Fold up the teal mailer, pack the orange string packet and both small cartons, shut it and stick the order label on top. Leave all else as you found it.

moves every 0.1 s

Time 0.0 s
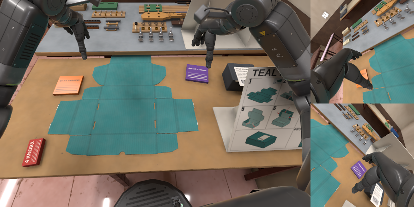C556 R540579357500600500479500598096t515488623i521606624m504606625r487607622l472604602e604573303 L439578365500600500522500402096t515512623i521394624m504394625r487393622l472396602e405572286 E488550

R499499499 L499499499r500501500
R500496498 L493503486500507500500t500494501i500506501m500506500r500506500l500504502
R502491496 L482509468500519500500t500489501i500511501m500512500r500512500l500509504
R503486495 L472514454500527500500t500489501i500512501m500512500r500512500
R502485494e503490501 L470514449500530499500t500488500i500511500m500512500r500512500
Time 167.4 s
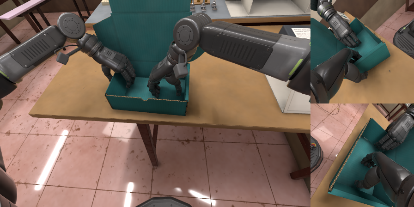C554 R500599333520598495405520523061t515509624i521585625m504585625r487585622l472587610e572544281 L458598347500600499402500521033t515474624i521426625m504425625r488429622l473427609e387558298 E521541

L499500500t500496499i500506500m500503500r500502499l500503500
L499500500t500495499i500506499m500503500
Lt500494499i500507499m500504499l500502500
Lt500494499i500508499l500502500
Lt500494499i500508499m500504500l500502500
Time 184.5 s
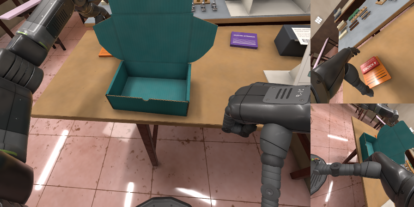C554 R530567277500600500424500564039t611487565i520542564m505542563r490538559l478537555e619517228 L437583412500600503490503401096t515526615i521381616m504380617r487380613l471383592e409553314 E521541

R500499498
hold
hold
hold
hold
L501499499
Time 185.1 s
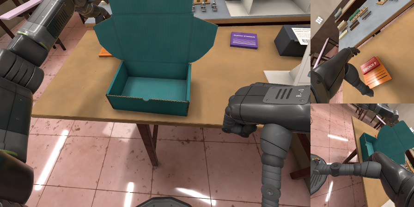C554 R530567278500600500424500564039t611487565i520542564m505542563r490538559l478537555e620517228 L437583413500600503491503400096t515526615i521381616m504380617r487380613l471383592e409554314 E521541

hold
hold
L501498499
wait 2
L501513498e498503499
L501527498
L501535498
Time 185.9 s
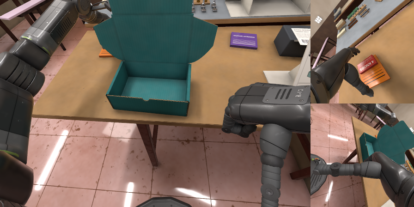C554 R530567278500600500424500564040t611487564i520542564m505542563r490538559l478537555e620517228 L437591413500600503491503400096t515526615i521381616m504380617r487380613l471383592e409555314 E521541

L501533499499499500500
L500527498
L500520498500500500500
L500510498
L500503499
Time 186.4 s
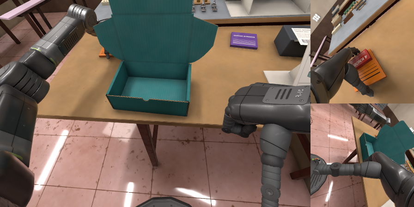C554 R530567278500600500424500564040t611487564i520542564m505542563r490538559l478537555e620517228 L437602412500600503491503400096t515526615i521381616m504380617r487380613l471383592e408561313 E521541

hold
L501498499
hold
Lt500495503i500506504m500505504r500505504l500504504
hold
Li500506503m500505503r500506504l500505504
Lt501498501i500506503m500506503r500507504l500505504
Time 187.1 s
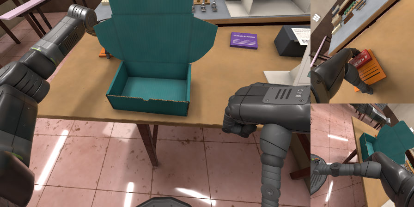C554 R530567278500600500424500565040t611487564i520542564m505542563r490538559l478537555e620517228 L437602412500600503491503400096t515522618i521386620m504385620r487385617l472387596e408561313 E521541

Lm500506503r500507503l500504503
Lt500498501i500503502m500505503r500506503l500505503
Lt500497501i500503502m500504502r500505502l500505504
Lt500496502i500503502m500504502r500504501l500504503
Lt500495503i500504503m500504502r500504500l500503502
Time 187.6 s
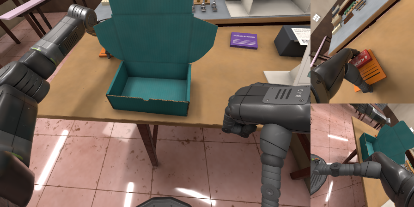C554 R530567278500600500424500564040t611487564i520542564m505542563r490538559l478537555e620517228 L437602412500600503491503400096t515518620i521392623m504392624r487394621l471395602e408561313 E521541

Li500499500m500504501l501503502
Lt500500499i500499499m500505500r500500501
Lm500505500r500500501
Lt500492503i500505502m500501501r500502501l500503501
Lt500487505i500505502m500501501r500501500l500502501
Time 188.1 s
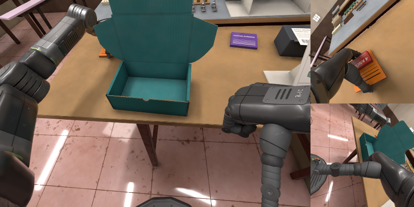C554 R530567278500600500424500564040t611487564i520542564m505542563r490538559l478537555e620517228 L437602413500600503491503400096t515518620i521393624m504395625r487395622l472399604e408561313 E521541

Lt500483506i500506502m500502501
Lr500501500
Lt500485504m500504500
Lt500486504r500502501
Lr500503501
hold
Lr500501500
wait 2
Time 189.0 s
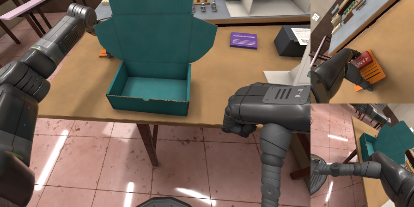C554 R530567278500600500424500564040t611487564i520542564m505542563r490538559l478537555e620517228 L437602412500600502491502400096t515516622i521394624m504395625r487395622l472400604e409561313 E521541

L500489499
L500475499r500502501
L501454499
L500442495501502500500
L495441483501508500500e487477495
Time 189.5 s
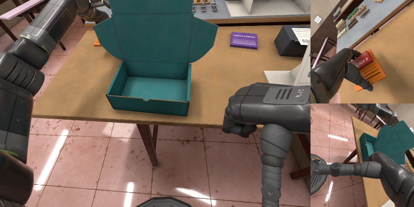C554 R530567277500600500424500564040t611487564i520542564m505542563r490538559l478537555e620517228 L437584411500600503489503401096t515515622i521393624m504395625r487395622l472400604e409555314 E521541

L487451468500515500500
L479470454499521501500
L476485446499526500500
L475494442499529500500
L475494441499530500500
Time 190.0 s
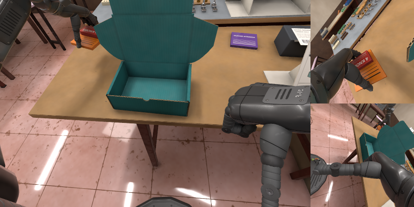C554 R530567278500600500424500564040t611487564i520542564m505542563r490538559l478537555e620517228 L426573387500600502449502414096t515515622i521393624m504395625r487395622l472400604e389553300 E521541

L476494440499530501500
L477494441499529500500t499488503m500504501
L481495442499529500500
L487496444499529500500
L501497446498529500500
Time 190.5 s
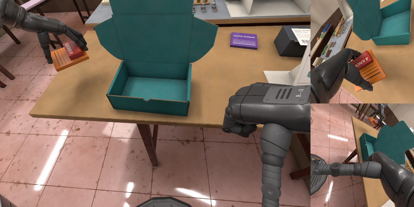C554 R530567278500600500424500564040t611487564i520542564m505542563r490538559l478537555e620517228 L417571358500600502414501450096t515515622i521393624m504394625r487394622l472400604e373550281 E521541

L514497448498529500500
L529498450499529500500
L535498454499527500500
L526499470499518500500
hold
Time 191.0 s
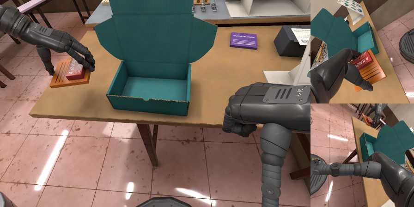C554 R530567278500600500424500565040t611487564i520542564m505542563r490538559l478537555e620517228 L429571338499600501401499489096t515515622i521393624m504394625r487394622l472400604e370548275 E521541

hold
L500499499
hold
L515499497500502500500
L539500496500504499500
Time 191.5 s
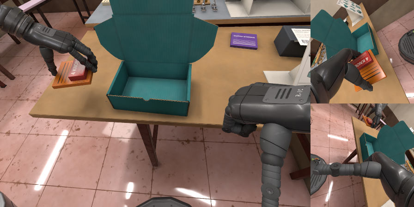C554 R530567278500600500424500564040t611487564i520542564m505542563r490538559l478537555e620517228 L433571337500600501400500491096t515515622i521393624m504394625r487394622l472400604e371549276 E521541

L558500495500506499500e517508532
L564500494500507499500
L564500494500507499500
L562502494500507499500
L561503497501505499500
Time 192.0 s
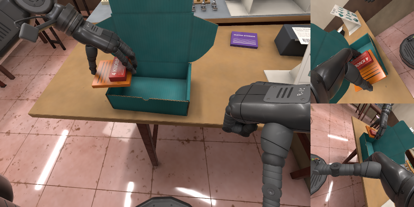C554 R530567278500600500424500565040t611487564i520542564m505542563r490538559l478537555e620517228 L465572335501600500400501503096t515515622i521393624m504394625r487394622l472400604e382553293 E521541

L558505501501504499500
L553509505
L547516507e532507524
L535525508e523509515
L517534507e510513505
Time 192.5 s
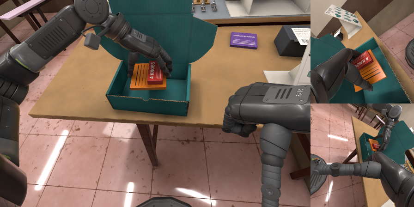C554 R530567278500600500424500564040t611487564i520542564m505542563r490538559l478537555e619517228 L488582339502600500400502505096t515515622i521393624m504394625r487394622l472400604e398558308 E521541

L504540506e500516498
L500539505e498515496
L500532504e498512496
L500527501e499510497
L500519499
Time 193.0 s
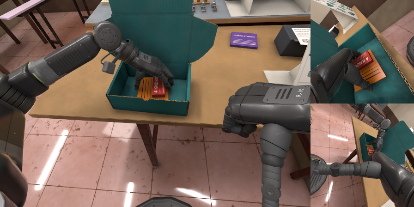C554 R530567278500600500424500564040t611487564i520542564m505542563r490538559l478537555e620517228 L489600341502600500400502505096t515515622i521393624m504394625r487394622l472400604e398565306 E521541

L500508499
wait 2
Lt500489503m500505501
L499501499t500492503i500504502m500504501
Lt500497501i500501500m500501500r500501500
Lt500500499i500499500m500499500r500499500
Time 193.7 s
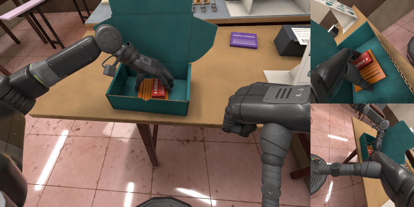C554 R530567278500600500424500565040t611487564i520542564m505542563r490538559l478537555e619517228 L489601341502600501400502505096t515517621i521393624m504394625r487395622l472400604e398565306 E521541

Lt500501499i500498499m500498499r500498499l500498499
Lt500501499i500497499m500498499r500497499l500497498
Lt500502499i500496498m500497499r500497498l500497498
Lt500505497i500493496m500493496r500494496l500494496
L500499499t499506497i500494495m500490494r500492495l500491494
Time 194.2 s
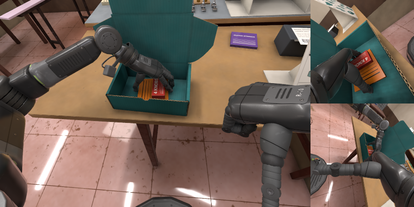C554 R530567278500600500424500564040t611487564i520542564m505542563r490538559l478537555e619517228 L488601341502600501400502505096t515521619i521389622m504388622r487389619l472394601e398566306 E521541

Lt500504498i500490492r500493496l500492494
Li500494495l500494496
Lt501500500i500498499m500499500
Lr500499499
hold
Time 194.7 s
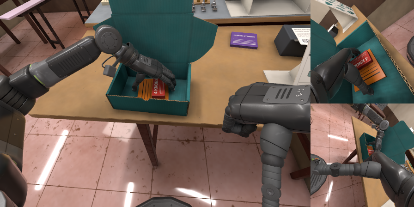C554 R530567278500600500424500564040t611487564i520542564m505542563r490538559l478537555e619517228 L488601341502600501400502505096t515523617i521383618m504382619r487383615l472386595e398566306 E521541

hold
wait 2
L500495499
L500478498
L500459496
L500448496
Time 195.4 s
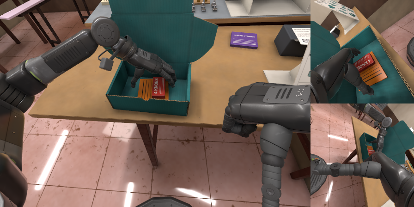C554 R530567278500600500424500564040t611487564i520542564m505542563r490538559l478537555e620517228 L488593340502600501400502505096t515523617i521384618m504383619r487383615l472386595e398563307 E521541

L497448495
L483450491500498500500e492479497
L469454486500494500500e479479487
L466466483499486500500e471483479
L471479482499478501500
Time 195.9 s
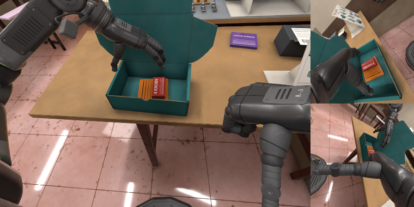C554 R530567278500600500424500564040t611487564i520542564m505542563r490538559l478537555e619517228 L480571336502600501400502499096t515523617i521384618m504383619r487383615l472386595e391554303 E521541

L478490484500473501500
L482495484500472501500
L485497485499473500500
L486498485499472500500
L486499485500472501500
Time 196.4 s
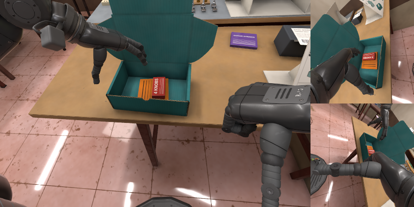C554 R530567278500600500424500564040t611487564i520542564m505542563r490538559l478537555e620517228 L469567328501600501414501449096t515523617i521384618m504383619r487383615l472386595e380550291 E521541

L486498486500474501500
L492498491500484500500
L497498496500494500500
L500499499
hold
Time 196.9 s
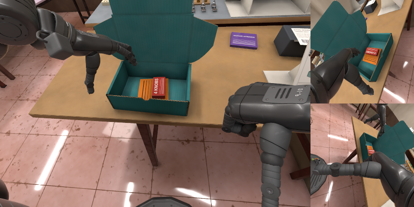C554 R530567278500600500424500564040t611487564i520542564m505542563r490538559l478537555e620517228 L465567324500600501429501429096t515523617i521384618m504383619r487383615l472386595e377549288 E521541

hold
R500499498
hold
L500499498
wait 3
Li500501500
Lt500497501i500503502m500502501r501501501
Lt500494503i500506504m500506503r500503503l500501501
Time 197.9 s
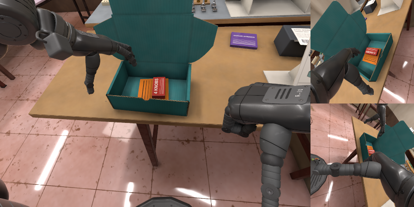C554 R530567278500600500424500564040t611487564i520542564m505542563r490538559l478537555e620517228 L465567324500600501429501430096t515523618i521385618m504383619r487383615l472386595e377549288 E521541

Lt500491505i500509506m500509505r500507505l500504504
Lt500491505m500509505r500509505l499506505
Lt500494502r500507504l499506504
Lt500497501r500504502l500505504
hold
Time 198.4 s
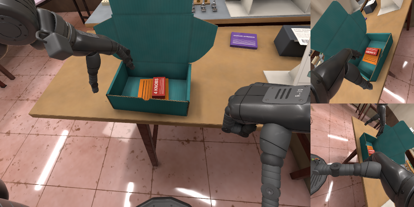C554 R530567278500600500424500564040t611487564i520542564m505542563r490538559l478537555e620517228 L465567324500600501429501430096t515512623i521394624m504394625r487392622l472394601e377549288 E521541

Ll501502502
Ll500501501
R500496498 L500496498
R500491498e501502502 L500490498e501494500
R500485498e502502503 L500484498e501489499
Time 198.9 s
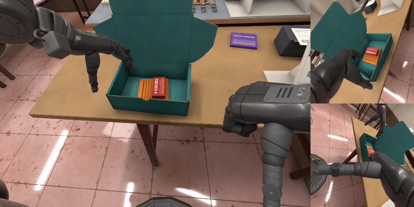C554 R530566278500600500424500564040t611487564i520542564m505542563r490538559l478537555e620517228 L465567324500600501429501430096t515512623i521394624m504394625r487393622l472396602e377548288 E521541

R500480498501500500500e501497502 L500480498e501483497
R500477498e499492500 L500477498e501480497
R500473499e498489499 L501472498501500500500e503480499
R501472499e498488499 L501472499e504480500
R501473499e497486498 L501473499e503479499
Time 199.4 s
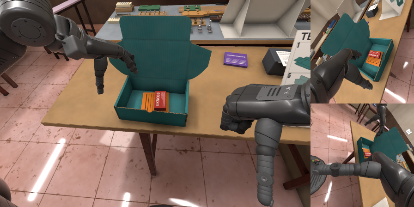C550 R533568285500600501424499565040t611487564i520542564m505542563r490538559l478537555e622527236 L468568331500600502429501430096t515512623i521394624m504394625r487393622l472396602e382552295 E521541

R500476499e497485498 L500475499e501479497
R500477499e497484498 L500476499e502479498
R500479499e497485498 L500479499e501481497
R500479499e497485498 L501479499e501480497
R500476499e497483498 L501476499e502479498
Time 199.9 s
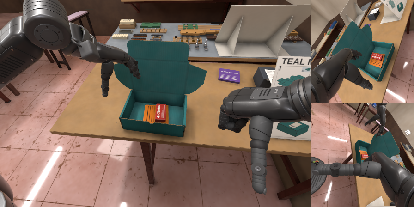C547 R536570292500600501424500565040t611487564i520542564m505542563r490538559l478537555e623533241 L471570338500600502428501430096t515512623i521394624m504394625r487393622l472396602e385555301 E521541

R501477499e497484498 L501477500e502480498
R501478499e498484498 L500477499e502480498
R501479500e498484498 L501479499e501480497
R501476500e497483499 L501476500e502479498
R501476499e497483499 L501476500e502478498
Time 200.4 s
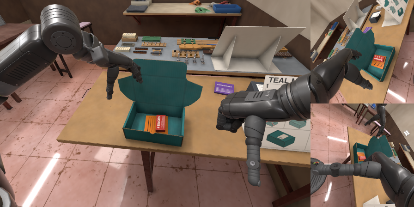C544 R538573298500600501424500565040t611487564i520542564m505542563r490538559l478537555e625539246 L473573345500600502428501430096t515512623i521394624m504394625r487393622l472396602e389560307 E521541

R501476499500500500500e498483499 L500475499e502478499
R500481499e498485500 L500481499499500500500e501482499
R500482499e498488500 L501483499e502485500
R501484500e498489501 L501484500e502486500
R501483500e499489500 L501482500e502486499
